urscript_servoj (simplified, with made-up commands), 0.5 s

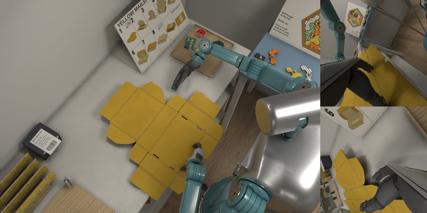R joints 56 27 -34 44 101 -81 62, 586 -176 881, -16 99 3, 36 9 -93, 73, tips 15 3 125, 21 91 126, 4 91 125. L joints 27 46 -60 131 29 -51 -25, 351 79 806, 45 -2 -89, -3 100 -3, 96, tips 14 13 123, 21 -106 124, 4 -106 126. Torso joints 289. Base. Camera 154 632 2365, 26 -39 -88, -82 -57 1
right: servoj([0.9773, 0.4720, -0.5861, 0.7623, 1.7554, -1.4051, 1.0736])
right: rq_move(62)
right: set_thumb([0.015, 0.003, 0.125])
right: set_index([0.021, 0.091, 0.126])
right: set_middle([0.004, 0.091, 0.125])
left: servoj([0.4691, 0.8082, -1.0537, 2.2869, 0.5046, -0.8831, -0.4438])
left: rq_move(0)
left: set_thumb([0.014, 0.013, 0.123])
left: set_index([0.021, -0.106, 0.124])
left: set_middle([0.004, -0.106, 0.126])
set_torso([0.289])
set_base([0.000, 0.000, 0.0000])

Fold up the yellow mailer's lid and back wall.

right: servoj([0.9300, 0.4433, -0.5971, 0.8876, 1.7226, -1.3324, 1.1707])
right: rq_move(60)
left: servoj([0.3698, 0.8140, -1.0495, 2.2949, 0.3020, -0.7992, -0.4403])
left: set_thumb([0.016, 0.012, 0.123])
